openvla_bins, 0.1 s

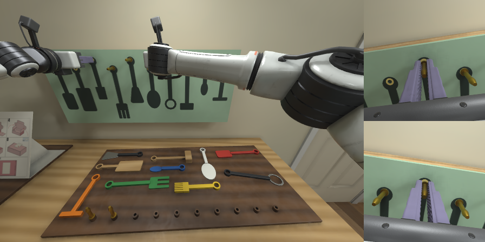R -59 -264 522, -3 -46 89, 100 -2 3, 11. L -402 -262 517, -1 -46 89, 100 0 1, 11. Base. Head -1 27. Camera 491, 0 -89 -45

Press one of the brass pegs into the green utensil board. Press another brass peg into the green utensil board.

128 127 130 128 128 128 0 128 127 130 128 128 128 1 128 128 128 128 128
